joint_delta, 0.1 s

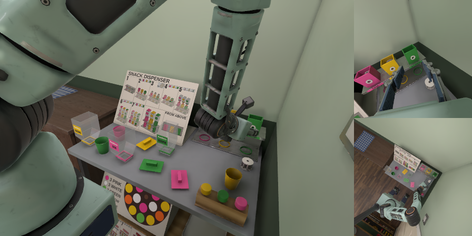R joints 50 45 20 127 -14 -51 -9, 579 -263 181, 86 -25 -44, -31 -95 -5, 61. Torso joints 389. Base. Camera -32 -270 506, 80 37 -48, 45 -89 5

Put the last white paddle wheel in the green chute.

R452498461478618598474500
